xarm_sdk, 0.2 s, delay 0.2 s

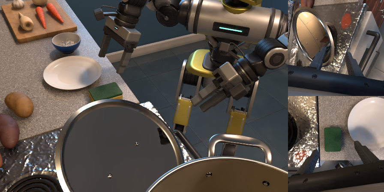R 369 -323 125, 30 -25 -92, -56 -83 4, 90. L 462 -32 120, 37 -65 -67, -56 42 -72, 49. Camera 1063 -9 638, -73 -22 -65, -31 95 3
right.set_servo_cartesian([369.3, -322.8, 125.5, 177.5, -22.6, -33.2])
right.set_gripper_position(695)
left.set_servo_cartesian([461.7, -32.3, 120.3, -133.0, -12.0, -139.1])
left.set_gripper_position(378)

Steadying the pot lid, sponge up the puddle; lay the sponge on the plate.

right.set_servo_cartesian([371.0, -309.9, 106.7, 179.3, -27.6, -41.0])
right.set_gripper_position(665)
left.set_servo_cartesian([473.1, -31.8, 99.3, -124.7, -18.6, -132.2])
left.set_gripper_position(332)
